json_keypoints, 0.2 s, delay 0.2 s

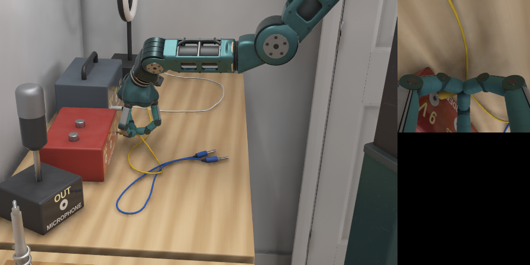R 415 398 32, 4 9 -100, -100 -8 -5, 2, tips 0 -10 137, 6 4 135, -10 6 137. Base. Camera -746 840 649, 79 -42 -44, -46 -89 3
{"arm": {"points": [410.1, 388.0, 151.8, 425.9, 399.2, 32.8, 403.7, 397.4, 31.8], "thumb": [0.0, -9.6, 136.5], "index": [6.5, 3.8, 135.3], "middle": [-9.7, 5.6, 137.0]}, "base": [0.0, 0.0, 0.000]}

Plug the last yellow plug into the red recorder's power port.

{"arm": {"points": [416.5, 398.2, 153.2, 431.2, 409.4, 34.2, 411.2, 407.8, 33.3], "thumb": [0.0, -6.1, 133.9], "index": [3.3, 2.2, 133.2], "middle": [-4.1, 2.8, 133.3]}, "base": [0.1, 0.0, -0.001]}
